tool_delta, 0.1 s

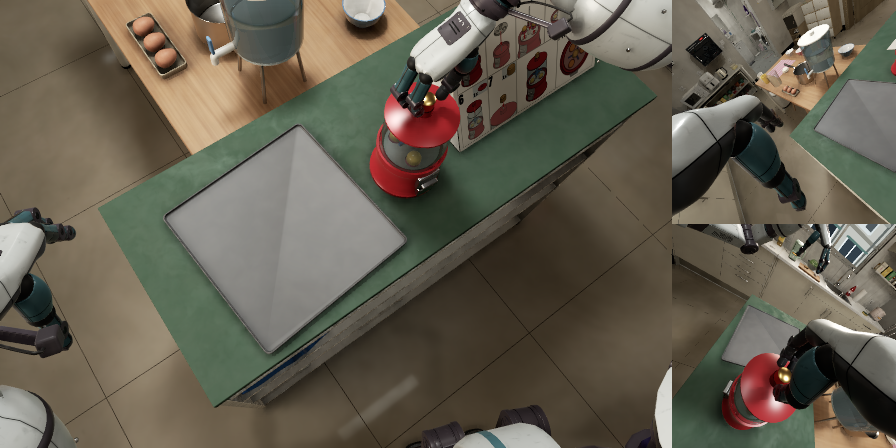R 182 705 501, 0 100 0, -89 0 -45, 32, tips 21 32 153, 33 84 154, 9 84 154. L -334 636 156, 0 100 0, 21 0 -98, 119, tips 21 14 152, 30 -130 154, 6 -130 154. Camera 962, 3 93 36, 100 -3 0

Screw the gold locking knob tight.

R500500500500500500492t500503500i500496500m500497500 L500500500
